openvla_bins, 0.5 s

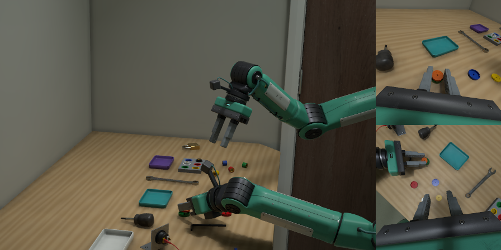R 90 47 1772, -38 92 -1, -65 -26 71, 36. L -3 220 1677, -61 22 76, 74 -17 65, 25. Camera 700, 3 -96 -27

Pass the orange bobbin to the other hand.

128 128 128 128 128 128 83 126 131 131 128 128 128 35
